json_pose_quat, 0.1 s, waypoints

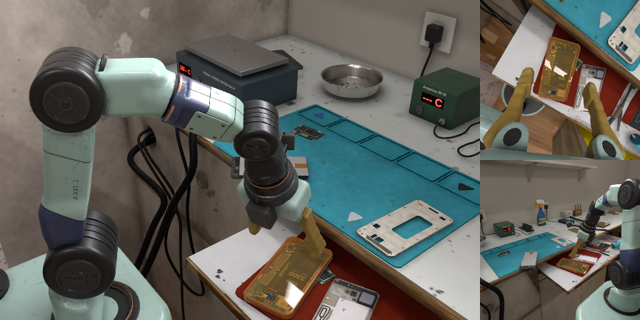R 328 -79 798, 35 12 -93, 34 -94 1, 86. Camera -74 -507 1283, 51 68 -52, 80 -60 -1
{"arm": {"position": [0.328, -0.079, 0.798], "rotation": [0.028, -0.967, -0.173, -0.185], "gripper": 0.086}}

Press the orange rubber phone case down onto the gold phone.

{"arm": {"position": [0.315, -0.084, 0.825], "rotation": [0.028, -0.968, -0.170, -0.180], "gripper": 0.100}}
